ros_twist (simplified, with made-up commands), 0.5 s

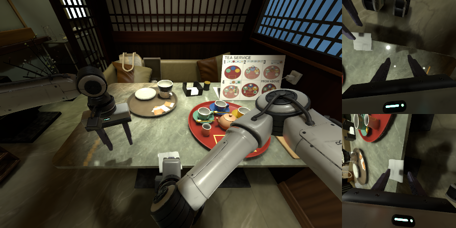R 373 -7 41, 64 -1 -77, -77 1 -64, 62. L 443 188 112, 0 -1 -100, -33 94 -1, 63. Base. Camera 154 -2 513, 75 -1 -66, -2 -100 0

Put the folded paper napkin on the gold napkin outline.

right_twist: {linear: {x: 0.068, y: -0.001, z: -0.085}, angular: {x: 0.00, y: 0.00, z: 0.00}}
right_gripper: {position: 0.065}
left_twist: {linear: {x: 0.000, y: 0.000, z: 0.000}, angular: {x: 0.00, y: 0.00, z: 0.00}}
left_gripper: {position: 0.063}
cmd_vel: {linear: {x: 0.000, y: 0.000}, angular: {z: 0.000}}
